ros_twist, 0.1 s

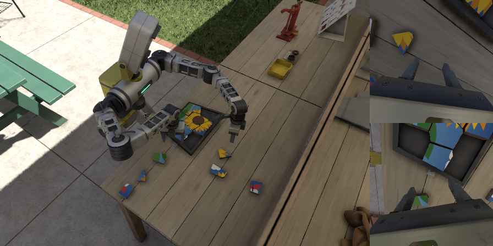R 331 -95 71, 1 0 -100, 90 44 1, 82. L 576 85 71, 1 0 -100, -24 97 0, 58. Base. Camera 791 -739 1173, -33 54 -78, 86 52 0

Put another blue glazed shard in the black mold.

right_twist: {linear: {x: 0.000, y: 0.000, z: 0.000}, angular: {x: 0.00, y: 0.00, z: 0.00}}
right_gripper: {position: 0.082}
left_twist: {linear: {x: 0.000, y: 0.000, z: 0.000}, angular: {x: 0.00, y: 0.00, z: 0.00}}
left_gripper: {position: 0.058}
cmd_vel: {linear: {x: 0.030, y: 0.000}, angular: {z: -0.35}}
